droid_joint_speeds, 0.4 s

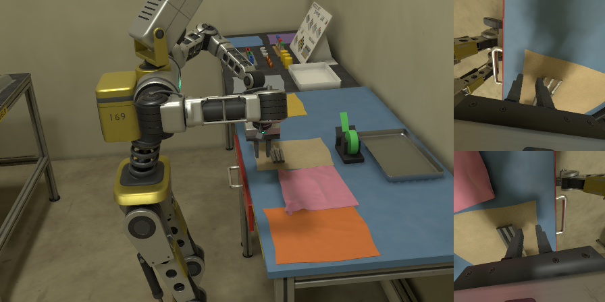R joints 91 5 -108 96 88 -60 2, 362 87 921, 0 21 -98, -100 1 0, 26. L joints 101 61 -123 120 90 -57 -35, 362 215 922, 0 -21 -98, 100 0 0, 26. Torso joints 464. Base. Camera 172 -1479 1713, 4 90 -44, 100 -7 -6

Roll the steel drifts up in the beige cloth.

[0.01, -0.22, -0.06, -0.20, 0.08, -0.22, 0.01, 0.77, -0.01, -0.23, -0.06, -0.01, -0.23, -0.16, 0.31, 0.76, 0.000, 0.000, 0.000, 0.000]
